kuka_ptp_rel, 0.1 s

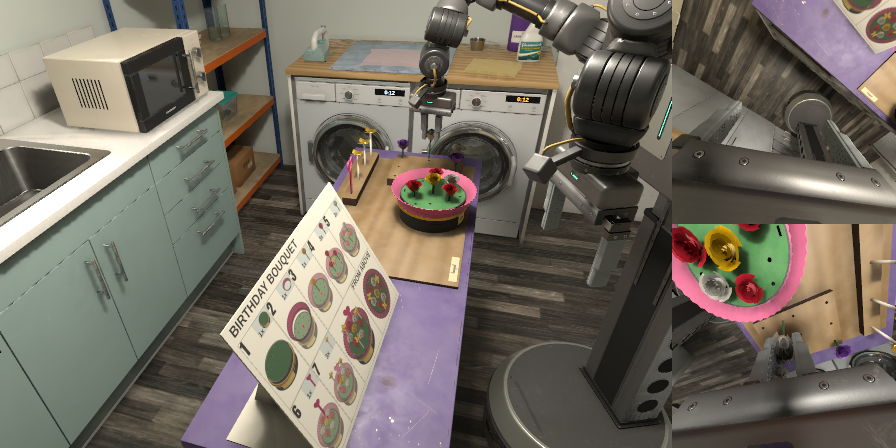R joints 119 37 -122 115 -74 16 -75, 469 -308 189, -5 -9 -99, 84 -54 0, 23. L joints -33 139 39 101 -75 38 136, 487 406 348, 0 0 -100, 0 -100 0, 110. Torso joints 803. Camera 831 871 739, -7 -82 -57, -99 11 -4

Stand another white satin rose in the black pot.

R: PTP_REL {A1 0.69, A2 -3.54, A3 0.00, A4 -1.37, A5 1.20, A6 1.66, A7 0.62}
R: GRIP(20.7)
L: PTP_REL {A1 -0.13, A2 -0.09, A3 -0.04, A4 0.01, A5 0.10, A6 -0.13, A7 0.00}
SET_torso({t1 1.0})
